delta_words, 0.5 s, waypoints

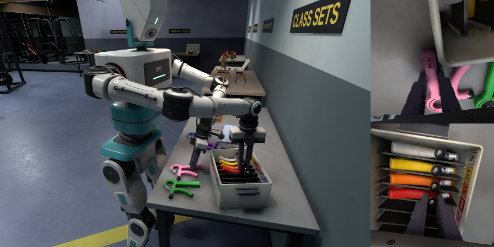R 237 507 712, 0 100 -1, 100 0 3, 17. L 27 588 825, -26 97 -1, 3 0 -100, 21. Base. Camera 606, 0 40 92, 100 1 0

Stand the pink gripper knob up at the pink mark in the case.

R down 6 open 17 L right 0 close 21
